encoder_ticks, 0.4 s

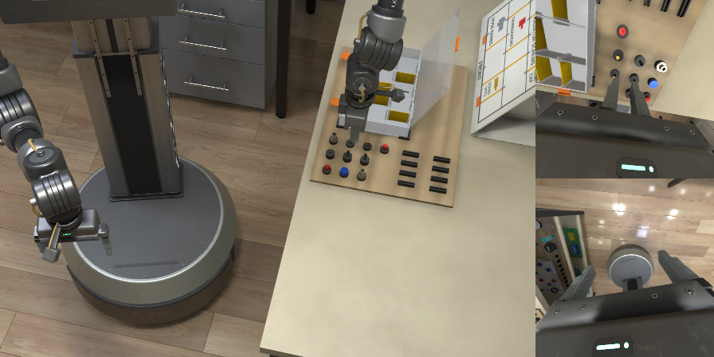R joints 25 -10 -26 86 7 -113 21, 519 -52 156, 0 0 -100, 0 -100 0, 110. L joints 32 89 -91 110 -33 -19 -6, 206 565 84, 1 2 -100, 95 -30 0, 20. Torso joints 890. Base. Camera 1341 258 1554, -57 5 -82, 8 100 1
2334,1938,1757,3031,2124,759,2287,110,2411,3057,1014,3294,1677,1833,1975,20,890,0,0,2048

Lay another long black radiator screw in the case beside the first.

2334,1938,1757,3031,2124,760,2287,110,2419,3002,1028,3264,1649,1826,1997,20,890,0,0,2048
